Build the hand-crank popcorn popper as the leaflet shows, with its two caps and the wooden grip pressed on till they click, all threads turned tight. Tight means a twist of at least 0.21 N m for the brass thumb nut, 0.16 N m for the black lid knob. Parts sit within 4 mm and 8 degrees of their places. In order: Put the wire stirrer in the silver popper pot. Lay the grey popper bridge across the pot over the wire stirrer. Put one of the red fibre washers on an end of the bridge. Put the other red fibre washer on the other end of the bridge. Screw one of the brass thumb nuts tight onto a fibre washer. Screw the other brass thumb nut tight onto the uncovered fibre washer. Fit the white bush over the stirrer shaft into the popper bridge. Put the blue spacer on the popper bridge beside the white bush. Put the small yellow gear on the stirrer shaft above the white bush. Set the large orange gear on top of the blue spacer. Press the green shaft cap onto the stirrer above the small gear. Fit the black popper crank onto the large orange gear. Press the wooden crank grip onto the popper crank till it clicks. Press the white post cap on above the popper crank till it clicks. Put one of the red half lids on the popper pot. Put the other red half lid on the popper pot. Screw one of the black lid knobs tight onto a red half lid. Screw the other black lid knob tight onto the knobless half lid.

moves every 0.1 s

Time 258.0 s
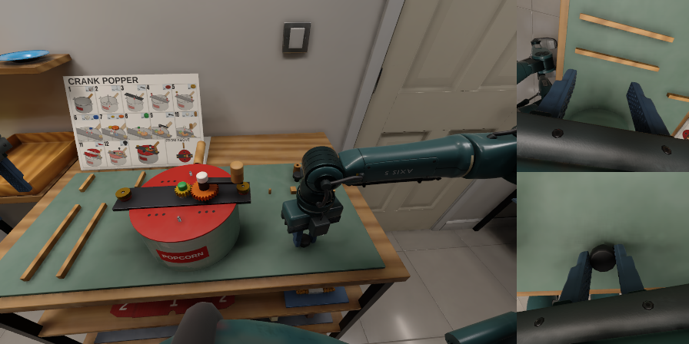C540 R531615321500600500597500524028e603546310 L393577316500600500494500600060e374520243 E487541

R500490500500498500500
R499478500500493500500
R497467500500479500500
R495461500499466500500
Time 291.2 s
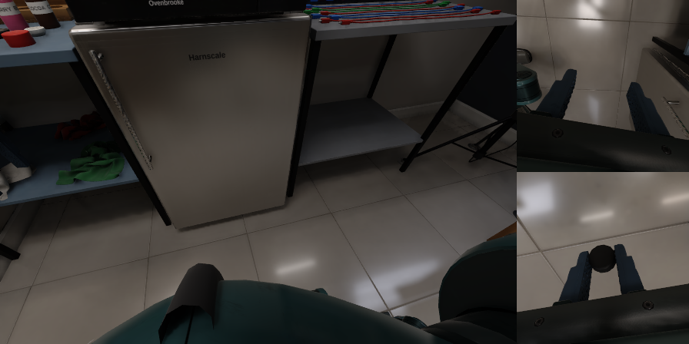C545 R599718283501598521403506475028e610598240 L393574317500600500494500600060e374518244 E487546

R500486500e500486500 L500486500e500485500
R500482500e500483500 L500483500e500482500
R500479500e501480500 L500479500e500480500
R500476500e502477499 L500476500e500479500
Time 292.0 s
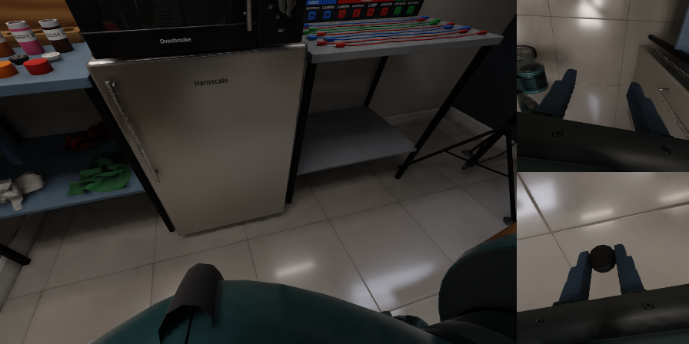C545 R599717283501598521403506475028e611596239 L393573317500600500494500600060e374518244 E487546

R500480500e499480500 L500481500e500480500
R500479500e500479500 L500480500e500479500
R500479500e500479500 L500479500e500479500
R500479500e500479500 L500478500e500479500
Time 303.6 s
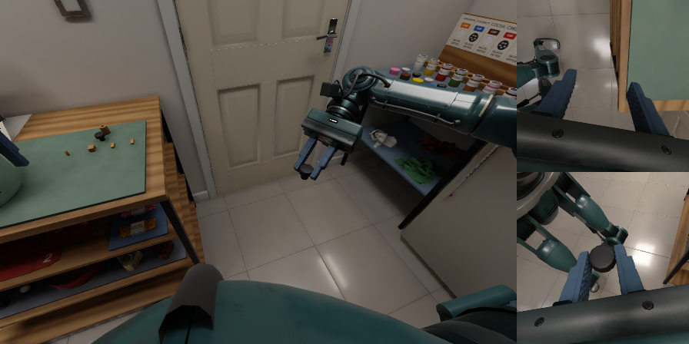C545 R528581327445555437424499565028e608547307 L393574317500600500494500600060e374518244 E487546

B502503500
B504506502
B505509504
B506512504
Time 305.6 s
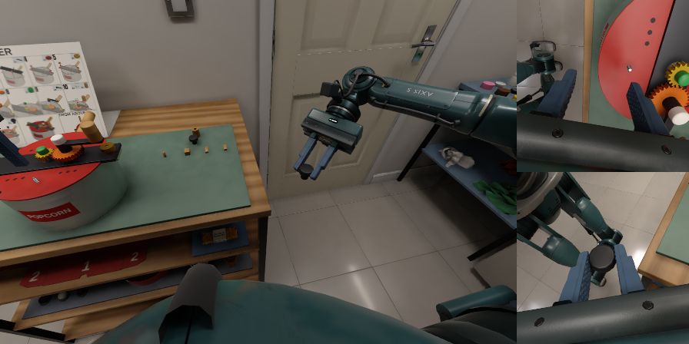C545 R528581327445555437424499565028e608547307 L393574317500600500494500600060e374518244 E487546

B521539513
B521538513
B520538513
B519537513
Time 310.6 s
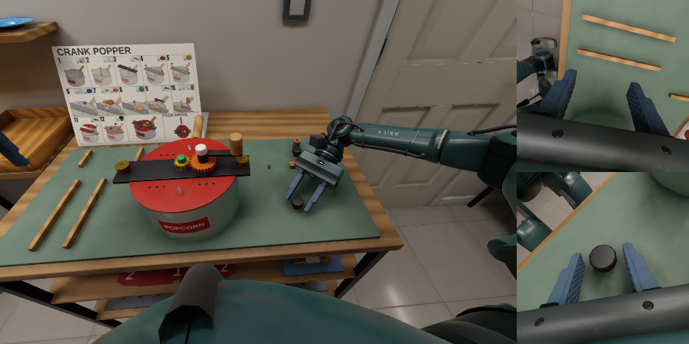C545 R528611329444555438424497565046e603558309 L393574317500600500494500600060e374518244 E487546

R501499501510500492500
R500499500512500489500
R501499501514500488500
R501499501515500487500
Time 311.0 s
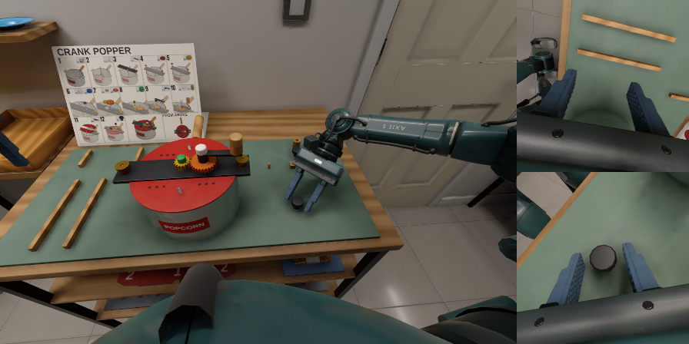C545 R528611329454573449424498565046e606553308 L393574317500600500494500600060e374518244 E487546

R501499501515500486500
R501500501516500486500
R501500501515500487500
R501500501515500487500
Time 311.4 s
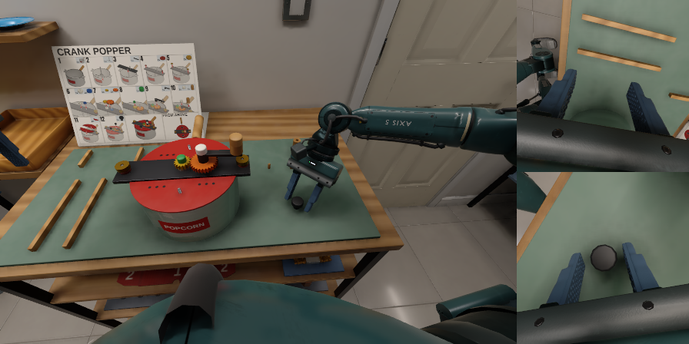C545 R528611330472591468424499565046e606547309 L393574317500600500494500600060e374518244 E487546

R501501501515500487500
R501501500515501487500
R501501500515500487500
R501500501513500489500
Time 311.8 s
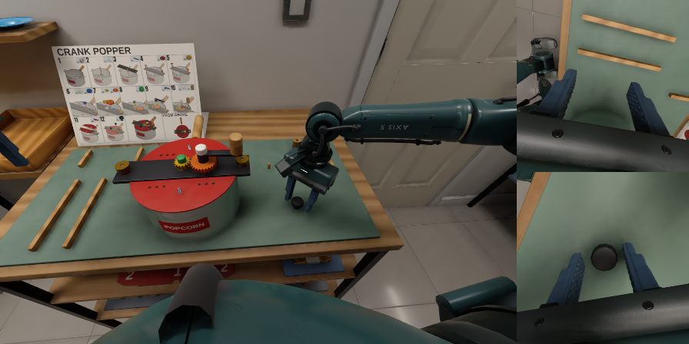C545 R529611330489599488424499565046e603543311 L393574317500600500494500600060e374518244 E487546

R500500501510500491500
R500500501506500495500
R500501500e498497502
Re498496500
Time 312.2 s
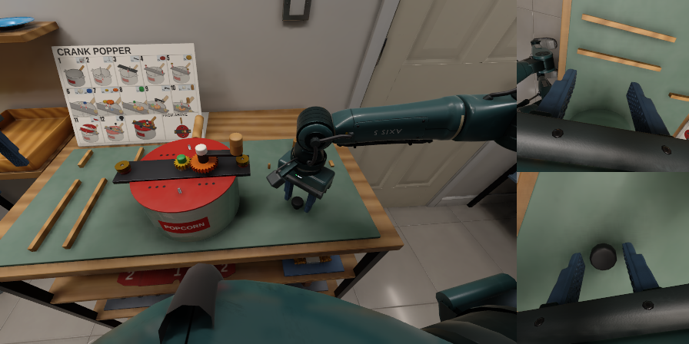C545 R529611330500600500424500565046e600541313 L393574317500600500494500600060e374518244 E487546

R500500500500500500500
hold
hold
R499500499
R498500500500500500460
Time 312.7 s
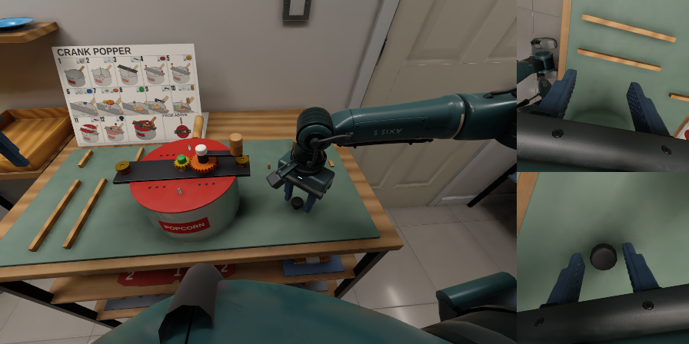C545 R529611330500600500424500565046e600541314 L393574317500600500494500600060e374518244 E487546

R499501500500500500460
R500501500500500500460
hold
hold
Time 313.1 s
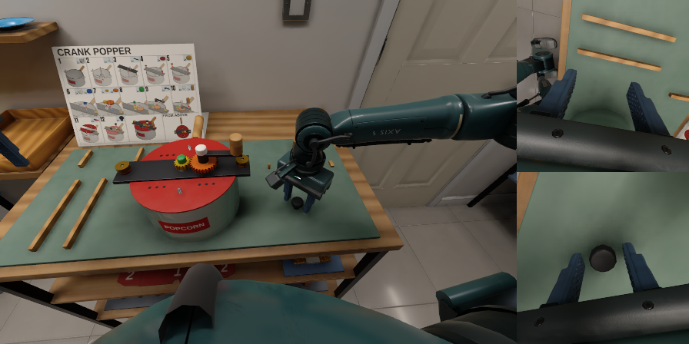C545 R529612330500600500424500565046e599541314 L393574317500600500494500600060e374518244 E487546

hold
R500500500500500500460
R500500500500500500467
hold
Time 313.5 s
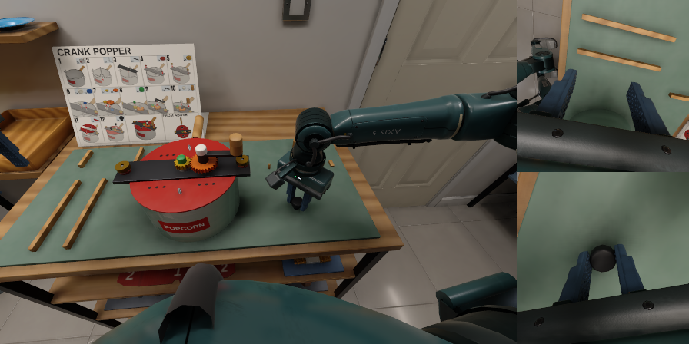C545 R529612330500600500424500565028e599541314 L393574317500600500494500600060e374518244 E487546

hold
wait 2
R500489500500499500500
R499477500500497500500
R497466500500490500500
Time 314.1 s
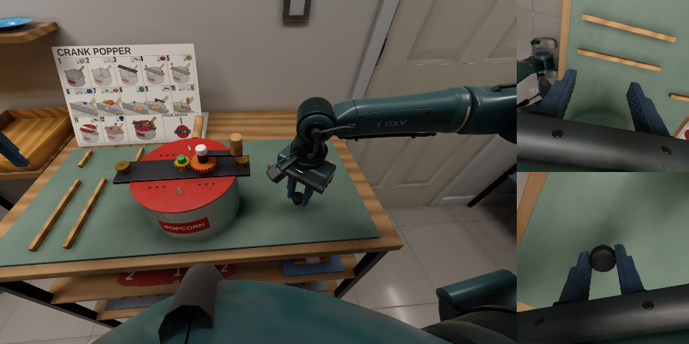C545 R528605330500600501421499562028e600539313 L393574317500600500494500600060e374518244 E487546

R494459499499483500500
R487455498499477500500
R480455497500473500500
R472459495500470500500
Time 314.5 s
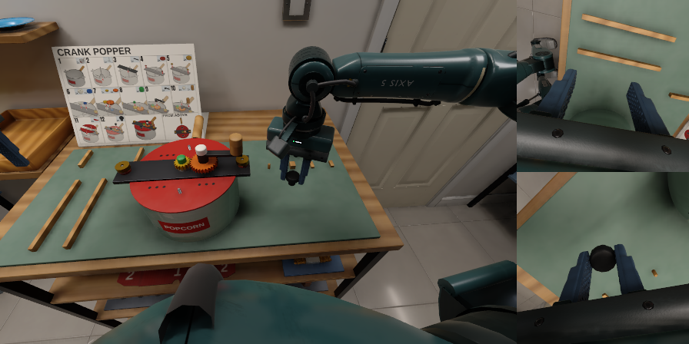C545 R521585329500600500404500529028e596532315 L393574317500600500494500600060e374518244 E487546

R465465494500467500500e467482513
R458473493500465500500e459484514
R454480492500464500500e456488513
R453486491500464500500e454492511
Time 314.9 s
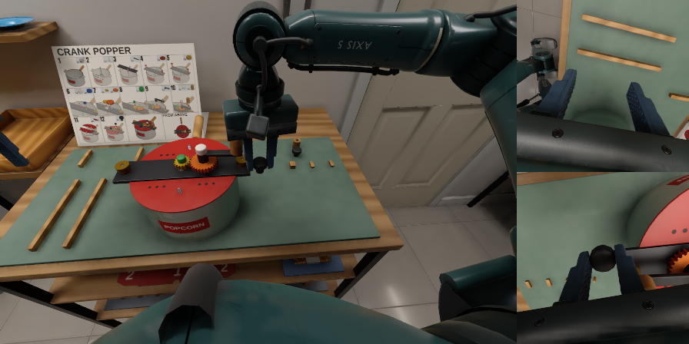C545 R503574326501600500403501476028e579524321 L393574317500600500494500600060e374518244 E487546

R451491491500465501500
R450496491500466501500
R451499491500467501500
R451502490500470501500
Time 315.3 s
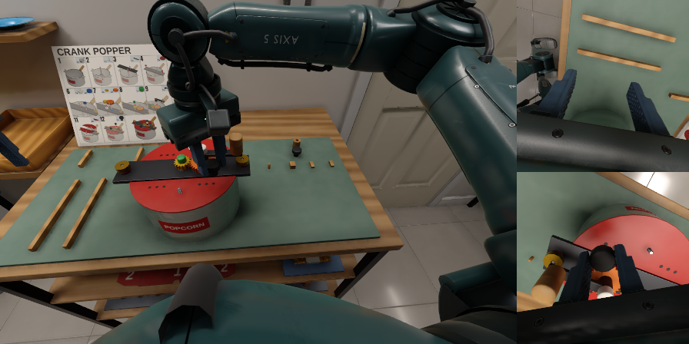C545 R481572323500600500428500431028e557524324 L393574317500600500494500600060e374518244 E487546

R451504491500474501500
R457504492501480501500
R467503494501487501500
R482502497500493501500
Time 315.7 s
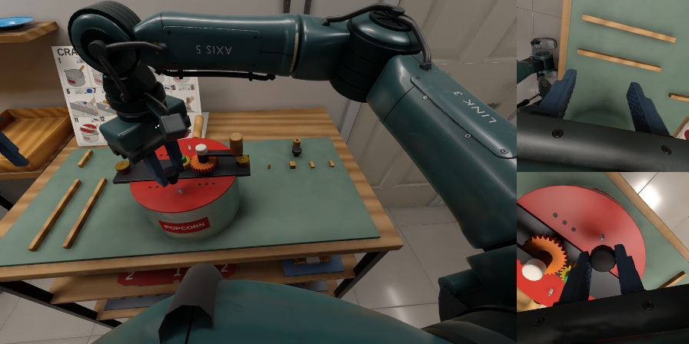C545 R464574320500600500449500414028e539526323 L393574317500600500494500600060e374518244 E487546

hold
hold
hold
R506505498
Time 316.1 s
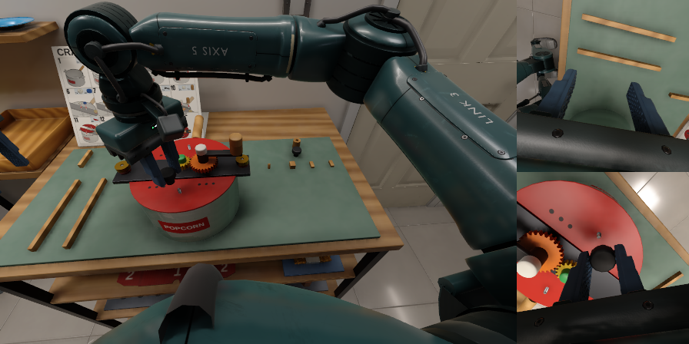C545 R464574320500600500449500414028e537526322 L393574317500600500494500600060e374518244 E487546

R511509496
R509511497
R503509499
R500505500
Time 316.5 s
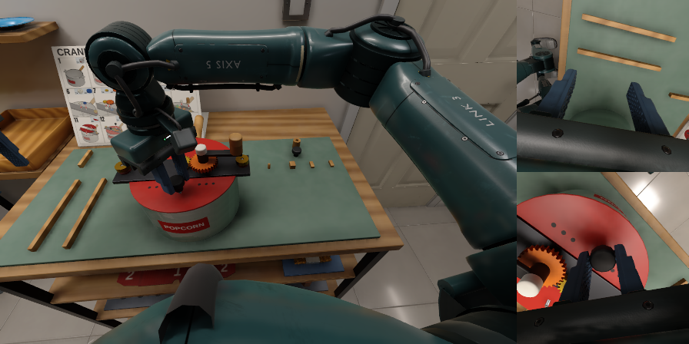C545 R466578319500600500449500414028e541528323 L393574317500600500494500600060e374518244 E487546

hold
hold
R500503500
R500506500500504500500
R500505500500523499500e500496499
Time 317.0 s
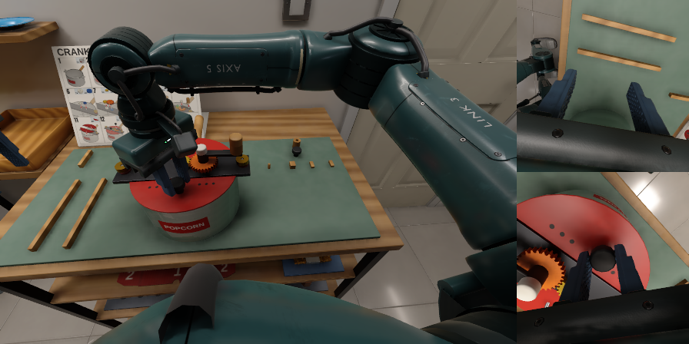C545 R466579319500600500449500414028e541529324 L393574317500600500494500600060e374518244 E487546

R500502500500543499500
R500502500500552500500
R500502500500554500500
R500502500499555499500
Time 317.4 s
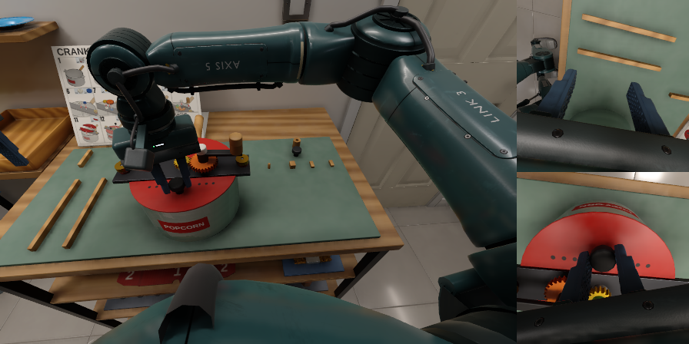C545 R466579319500600500404500471028e540526323 L393574317500600500494500600060e374518244 E487546

R500502501499555499500
R500502501500555500500
R500502501500554499500
R500502501500555499500e498489497
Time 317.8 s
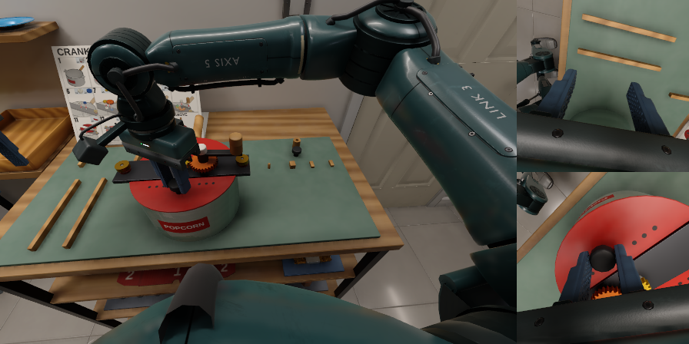C545 R466579319499600500409500541028e540523323 L393574317500600500494500600060e374518244 E487546

R500502501500555499500
R500502501500554499500
R500502501500554499500
R500502501500555499500
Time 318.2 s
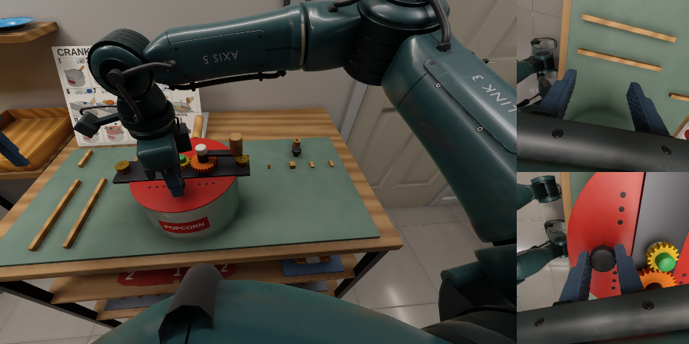C545 R466580319499600500477499597028e540519321 L393574317500600500494500600060e374518244 E487546

R501502501499555499500
R501502501499554499500
R501503501500554499500
R501503501500555499500e498488495
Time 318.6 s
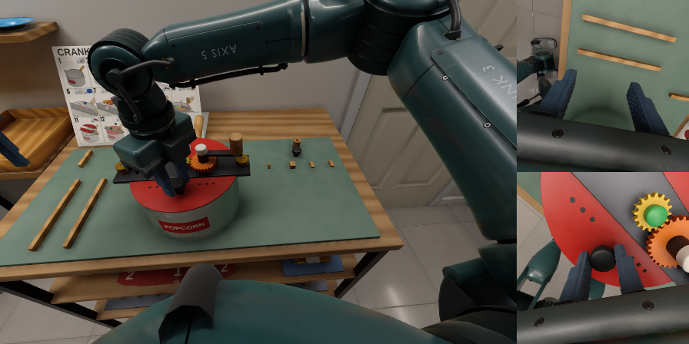C545 R466580319499600501556500583028e540515320 L393574317500600500494500600060e374518244 E487546

R501503501499555499500
R501503501499555499500
R501503501500555499500
R501503501500555500500
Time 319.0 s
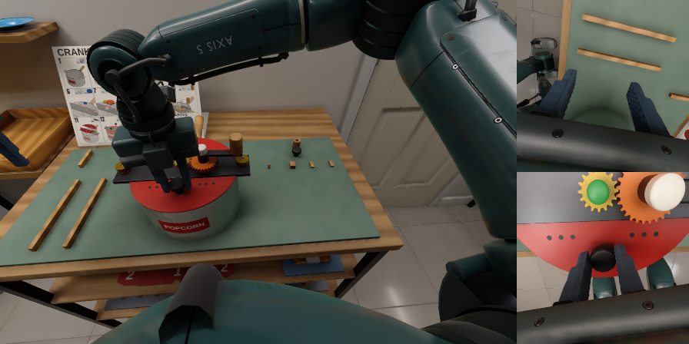C545 R466580319500600500599500515028e539510318 L393574317500600500494500600060e374518244 E487546

R501503501500554500500
R501503501500554499500e495486491
R501503501500555499500
R501503501500555499500
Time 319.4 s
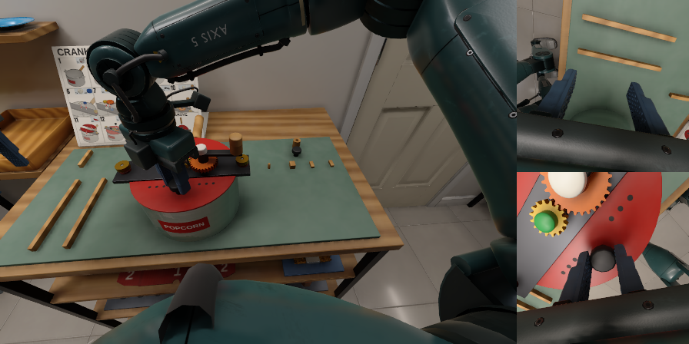C545 R466580319500600500579500438028e537504314 L393574317500600500494500600060e374518244 E487546

R501503501500551499500
R501503501500532499500
hold
hold
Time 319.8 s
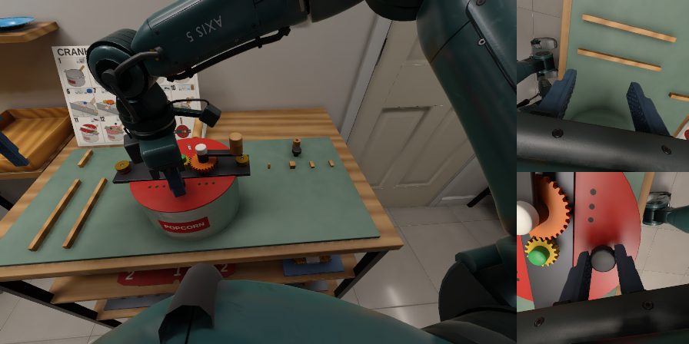C545 R466580319500600500541500409028e536501312 L393574317500600500494500600060e374518244 E487546

hold
R501503501500500500510
hold
R500501501
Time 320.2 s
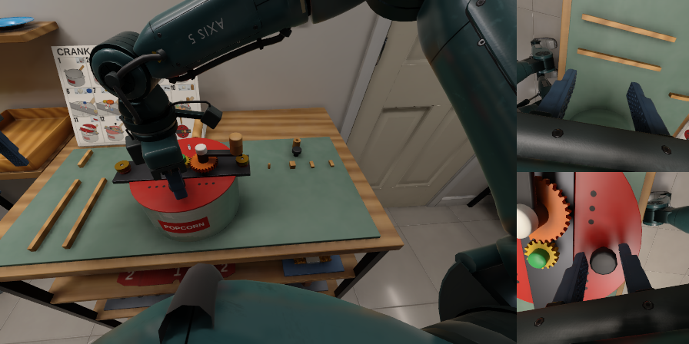C545 R467580319499600500541500409038e536501311 L393574317500600500494500600060e374518244 E487546

hold
R500499500500488499500
R500500500500466500500
R500500500499450500500
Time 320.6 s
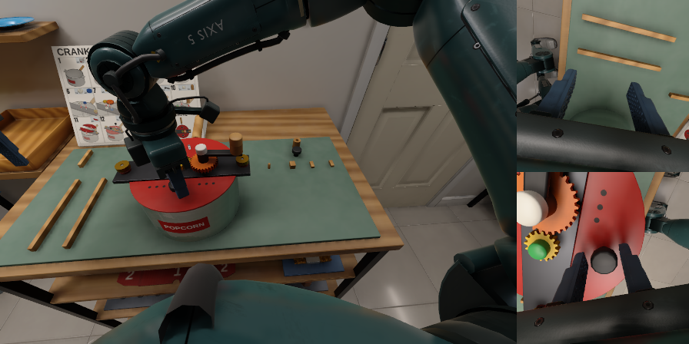C545 R466580319500600500561500421038e537503313 L393574317500600500494500600060e374518244 E487546

R500500500500445500500
R499500500500445501500
R499500499500446500500
R500500500500446500500
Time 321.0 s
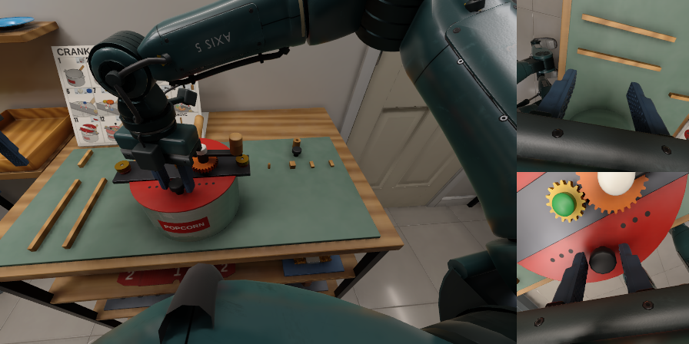C545 R466580319500600500598500482038e538509317 L393574317500600500494500600060e374518244 E487546

R500500500500445501500
R500500500500445501500e502509505
R500500500500445500500
R500499500500445500500
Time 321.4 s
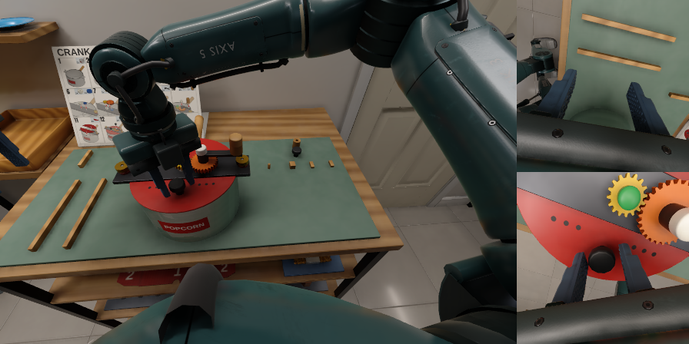C545 R466580319500600500579500561038e540514319 L393574317500600500494500600060e374518244 E487546

R500500500500445500500
R500500499500445500500
R500500500500446500500
R500500500499445501500
